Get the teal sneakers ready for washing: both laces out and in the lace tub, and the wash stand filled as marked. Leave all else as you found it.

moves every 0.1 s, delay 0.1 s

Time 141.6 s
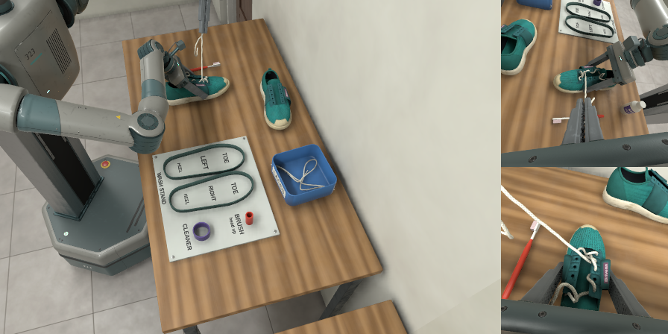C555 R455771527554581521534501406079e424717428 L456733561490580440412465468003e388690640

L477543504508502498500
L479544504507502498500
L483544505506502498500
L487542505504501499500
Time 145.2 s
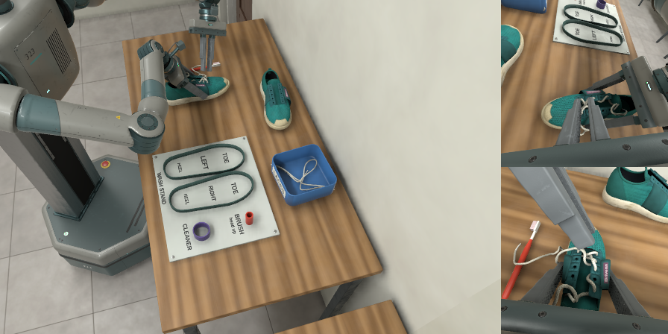C555 R455771527554581521534501406079e424717428 L460752530493577436412465469014e402716627

L503514488
L501512489
L499510491
L498508492
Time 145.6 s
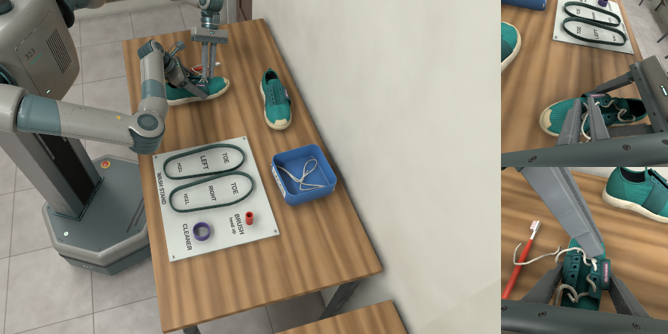C555 R455771527554581521534501406079e424717428 L461757526493577436412465469014e404721624

L498505494
hold
L499503496500500500486
L499502497
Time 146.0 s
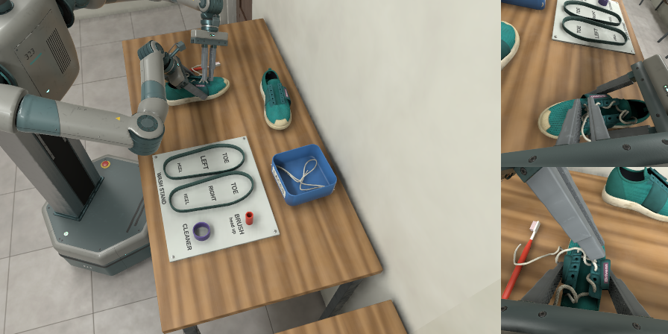C555 R455771527554581522534503406079e424718427 L461758525493577436412465469012e404722623

hold
hold
hold
hold
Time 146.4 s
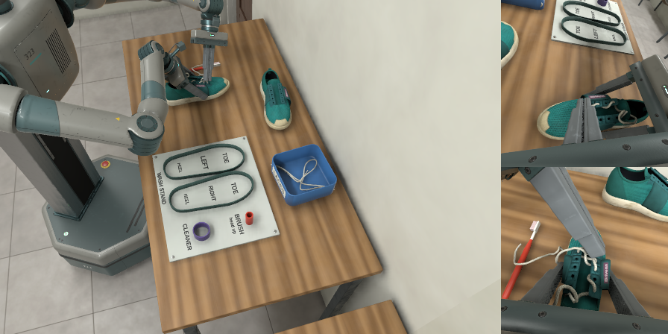C555 R455771527554582522534503406079e424718427 L461758525492577436412465469001e404723623

L500500499
L501497500
L502495502
L503493502
L502493502
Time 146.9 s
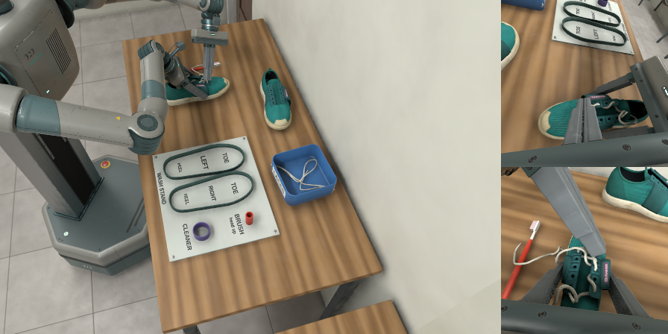C555 R455771527554582521534502406079e424717428 L461757525492577436412465469001e404722623

L501494501
L500495501
L501495500
L501494501
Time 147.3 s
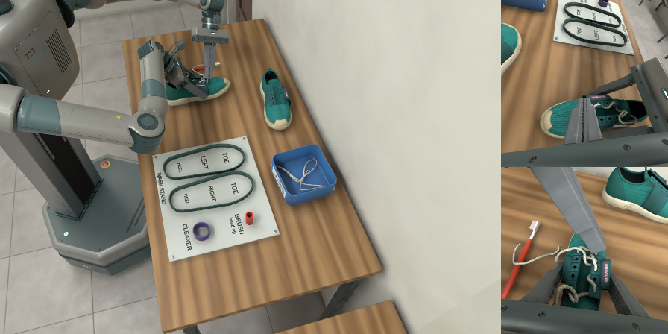C555 R455771527554582520534501406079e424717428 L462756525492577436412465469001e405722623

L501494501
L501493501
L501492501500500499500
L501492501
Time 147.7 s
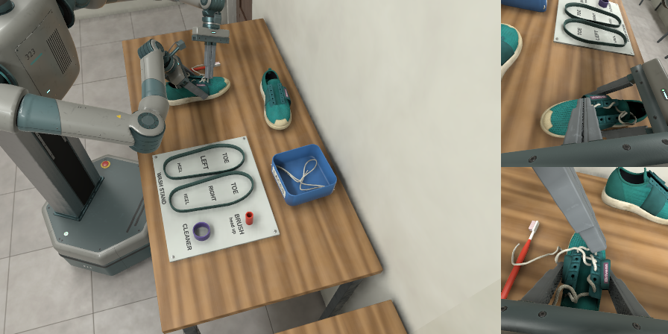C555 R455771527555581520534500406079e424716429 L463756526492577437412465469001e405721623

L501492501
L501492502
L501491502
L502491502
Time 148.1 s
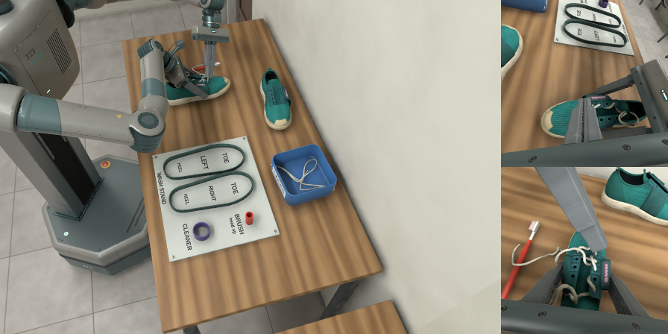C555 R455770527555581520534499406079e424716429 L463755526493577437411466469001e405721623

L502490502
L502490502
L502490502
hold
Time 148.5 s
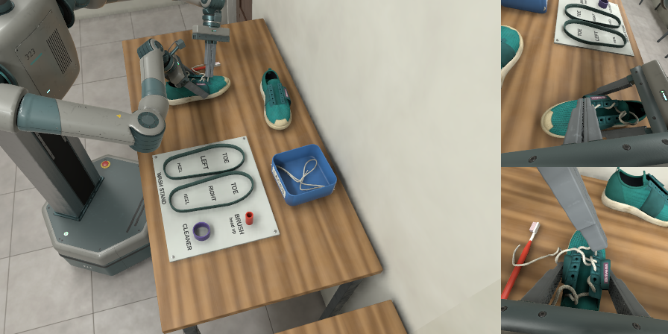C555 R456770527556581520535499406079e424716429 L463754526492577437411466469001e406721623

hold
hold
hold
L502491502
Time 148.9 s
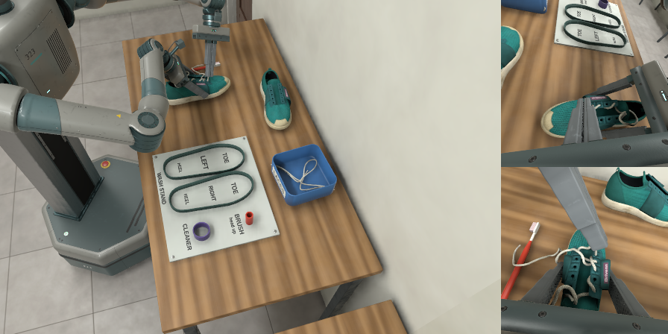C555 R456770527556581520535499406079e424716429 L463754526492577437411466469001e406721623

L503490503
L503489503
L503488503
L503488503
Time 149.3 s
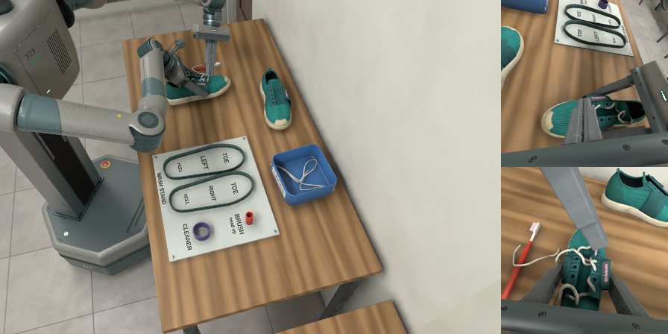C555 R456770527556581520535499406079e424716429 L463753526492577437412465469001e406721623

L504487503
L504487503
L505486503
L505486503
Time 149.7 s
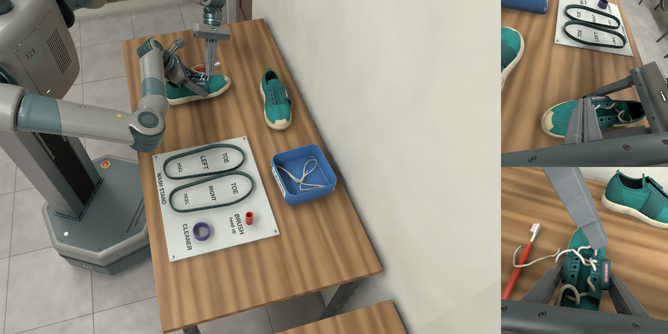C555 R456769527556580520535499406079e424716429 L463753526492577437412465469001e406720623

L505485503
L505485503
L505484503
hold
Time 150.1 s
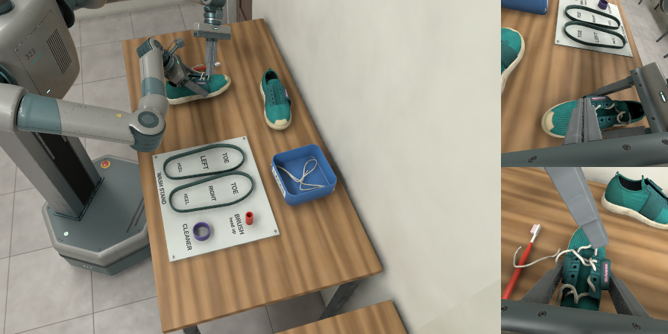C555 R456769527557580520535499406079e424716429 L464752526492577437412465469001e407720622

hold
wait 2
L501494502
L498500501e495504502
L495506500
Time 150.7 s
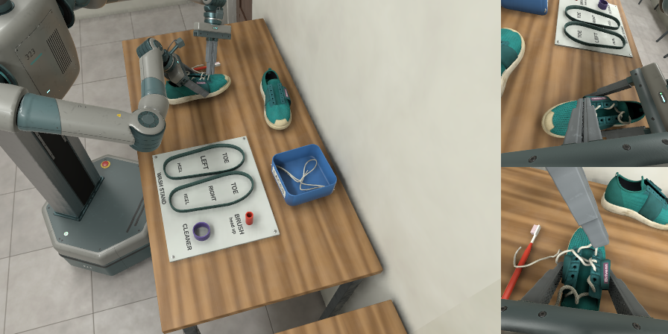C555 R456769527557580520535499406079e424716429 L464752526492577437412465469001e407720622

L494509499
L495507499
hold
L498501500
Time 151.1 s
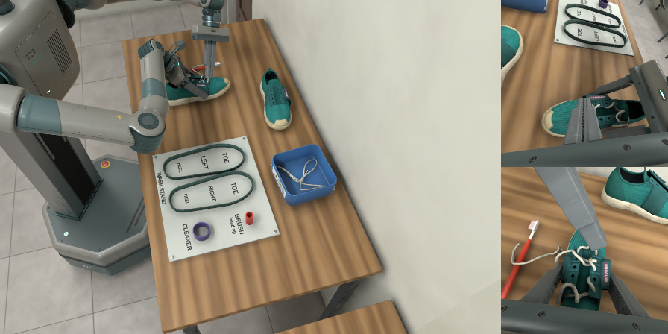C555 R455771527554582520534500406079e424717429 L462755526493577437411466469001e405722623

hold
hold
hold
L503501497499500505500
L507503494497500509500
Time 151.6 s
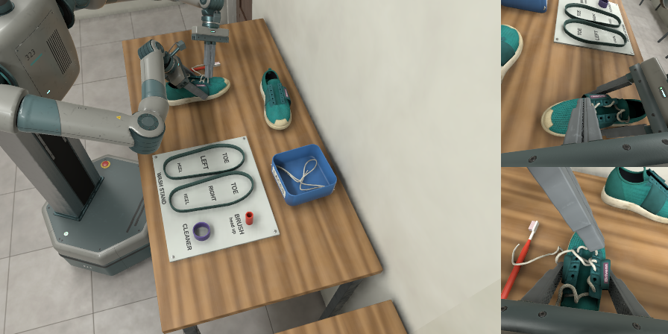C555 R455771527554581520534501406079e424717428 L462755526493577436411466469001e404722623

L511505491495500513500
L511506491495500514500
L509504493
L506501496498500506500
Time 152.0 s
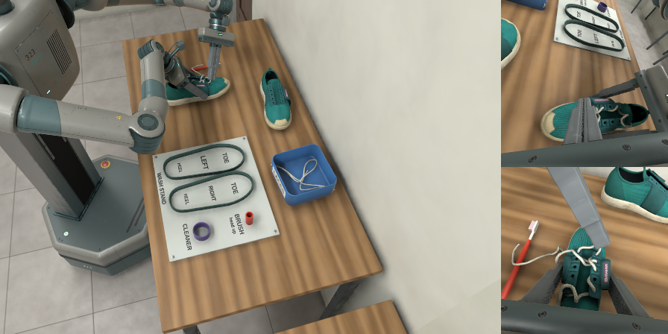C555 R455771527554581520534501406079e424717428 L465757524484573433416454470001e409726618

L504499498
L503498498499500501500
L504498498499499501500
L505497498
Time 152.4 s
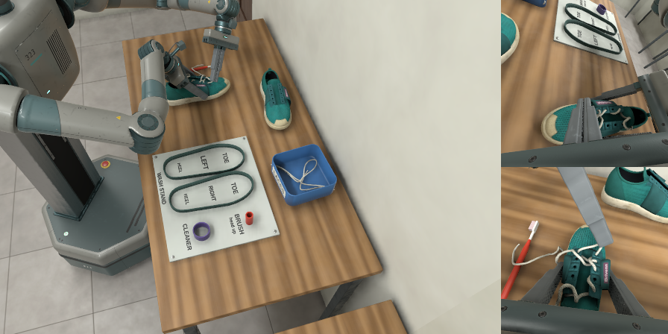C555 R455771527554582520534501406079e424717428 L467758523479570432419449472001e412728615

L505497498500499501500
L505497498
L505497498499500500500
L505497499499499500500
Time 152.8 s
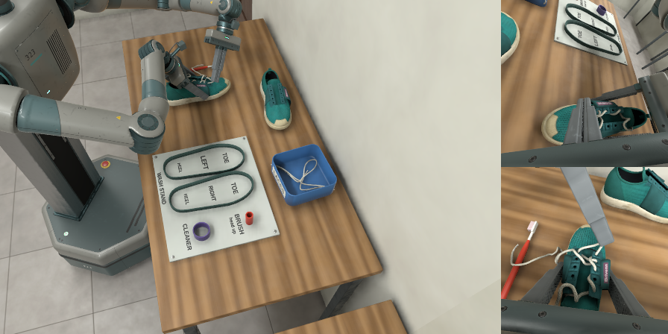C555 R456771526554582520534501406079e424717428 L468758523478570432420447472001e413728614

L506496498499499500500
L506496498499499500500
hold
hold
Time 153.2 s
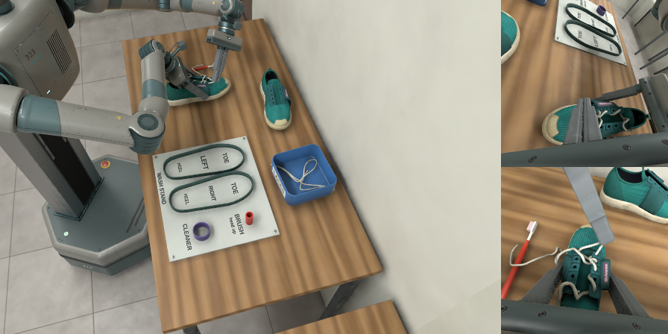C555 R456771526554582520533500406079e424717428 L469758523476569432421445472001e414728613

hold
hold
hold
L504496499499499499500
L505496499499499500500
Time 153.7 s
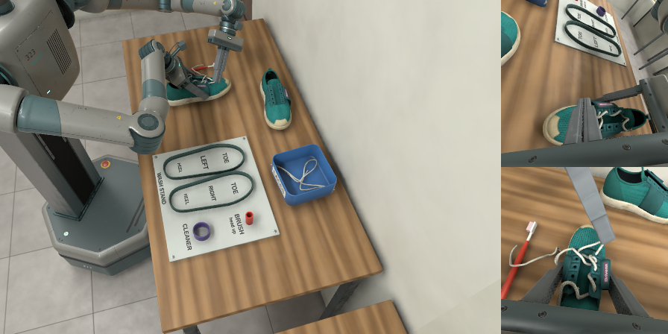C555 R456771526555581520533500406079e424717428 L469757523476569431421445473001e415728612

L506496499
L507495499499498500500
L508494499499498500500
L509494499499498500500
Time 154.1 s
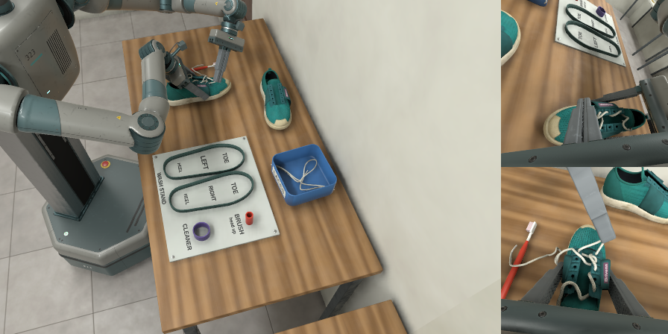C555 R456771526555581519533500406079e424717428 L470757523474568431422443473001e416729611

L509494498498499500500
L510494498498499500500
L510493498498498500500
L510493498499498500500
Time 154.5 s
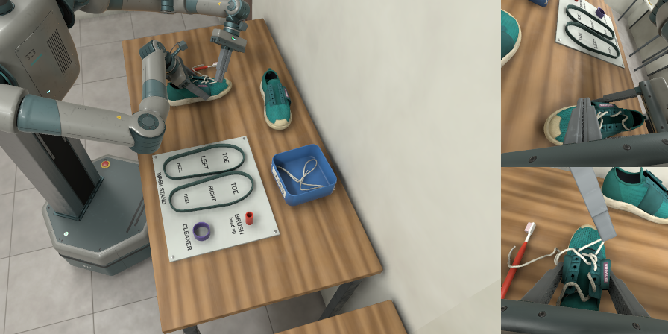C555 R457771526555581519533500405079e424717428 L471757522472567431424441474001e417729610

L510492499
L511492499498498499500
hold
hold
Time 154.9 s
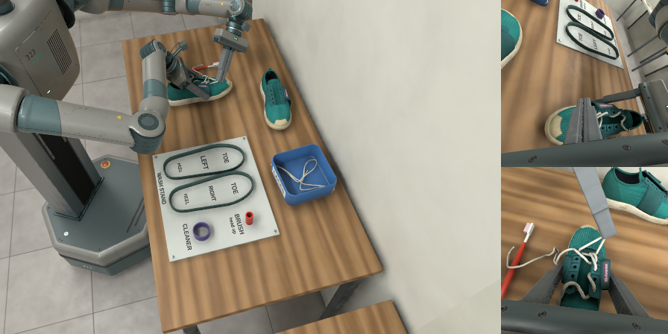C555 R457771526555581519532500405079e424717428 L473757522470566431425439474001e419729608

hold
hold
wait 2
L506495499
L507495499499498499500
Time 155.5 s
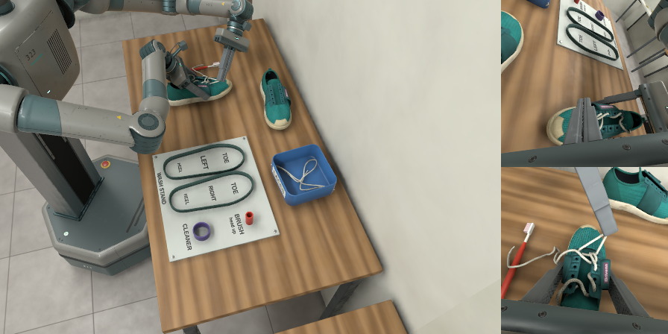C555 R457771526555581519532500405079e424717428 L473756522470565430425439474001e419729608

L508494498
L508494498499498500500
L508494498
L508494498
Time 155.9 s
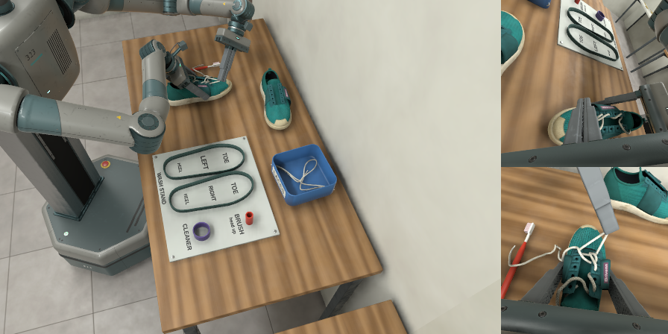C555 R457771526555581519532500405079e424717428 L474756522470565430426438474001e420729607

L508494499498498499500
L508493499
L509493499498498500500
L509493498
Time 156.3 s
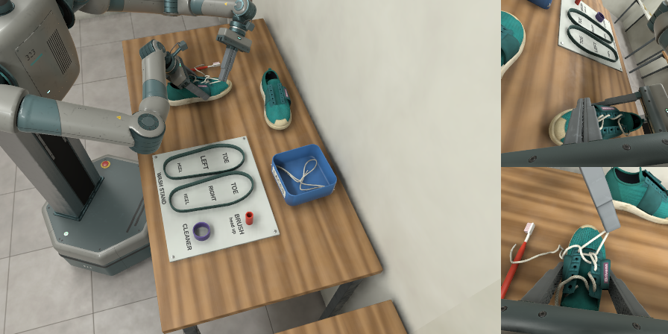C555 R457771526555581519532500405079e424717428 L475756522469564430427437475001e421729606

hold
hold
hold
hold
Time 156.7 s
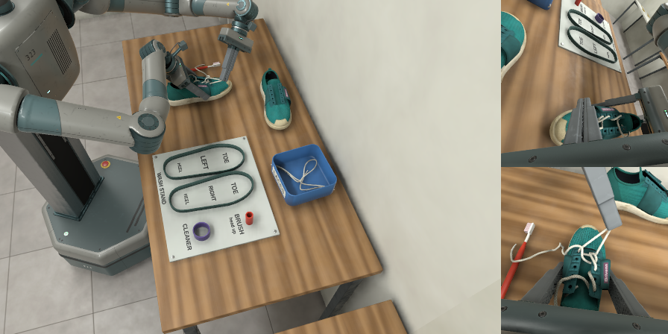C555 R457771526555581519532500405079e424717428 L476755522468563430428435475001e422729605

hold
hold
L505495499
L506495499499498499500
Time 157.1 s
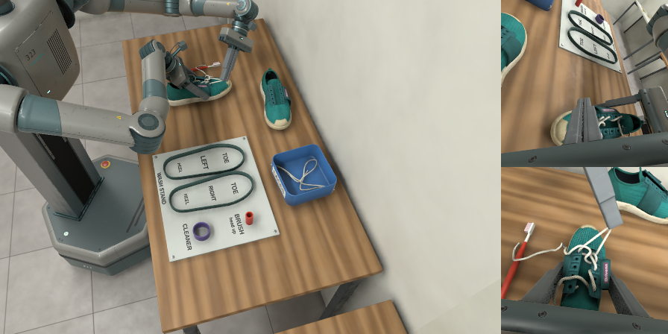C555 R457771526555581519532500405079e424717428 L476755522468563429428436475001e422729605

L507495499
L507495499499498500500
L508494499
L508494499499498500500
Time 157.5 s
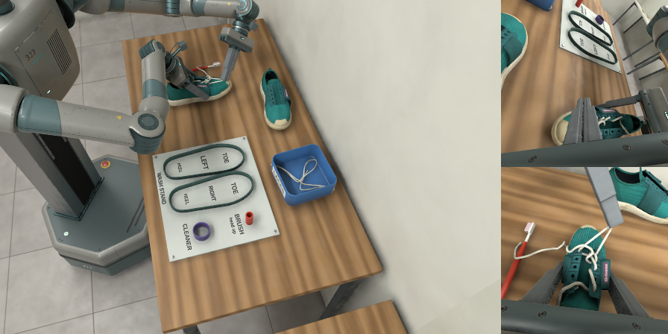C555 R457771526555581519532500405079e424717428 L477755522468563429428435475001e423729604

L508494499
L508494499498498499500
L508494498498498499500
L508493498
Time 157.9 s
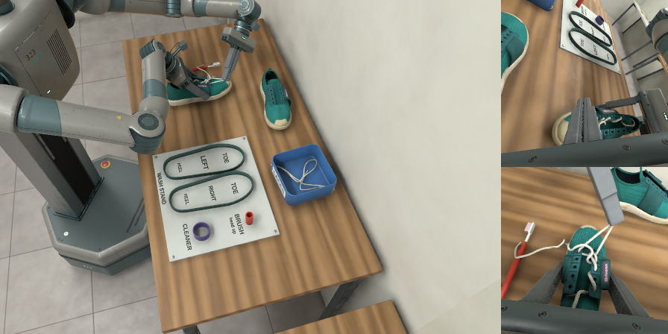C555 R457771526555581519532500405079e424717428 L478755522466562429430433475001e424729603

L508494498499498499500
hold
hold
hold
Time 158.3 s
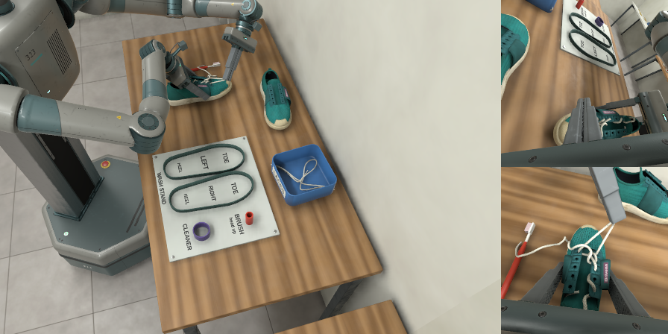C555 R457771526555581519532500405079e424717428 L479754522466561429430433476001e425729602

hold
hold
L504495500
L505495500
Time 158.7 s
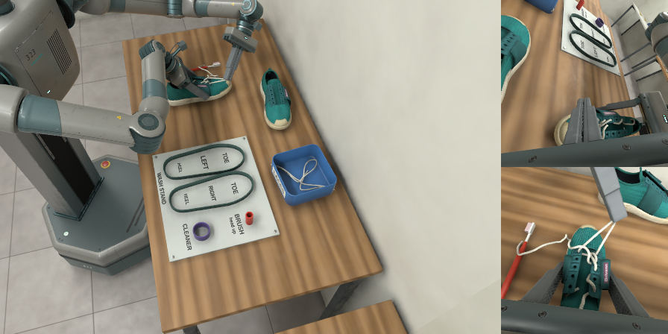C555 R457771526555581519532500405079e424717428 L480754521466561429430433476001e425729602

L505495499
L506495499
L506495499
L507495499
